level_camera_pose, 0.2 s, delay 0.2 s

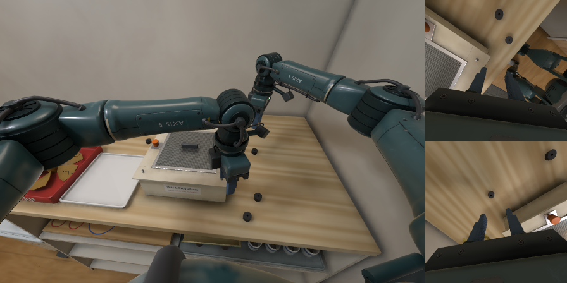R 168 362 538, 0 100 0, -47 0 -88, 42. L 37 361 265, -1 100 0, 26 0 -96, 42. Base. Camera 532, 0 65 76, 100 0 0
R542590385500600500453500412042 L509590316499600500526500404042 B500500500

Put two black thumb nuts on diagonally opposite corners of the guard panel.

R547606386500600500438500422042 L527601313499600500501500400042
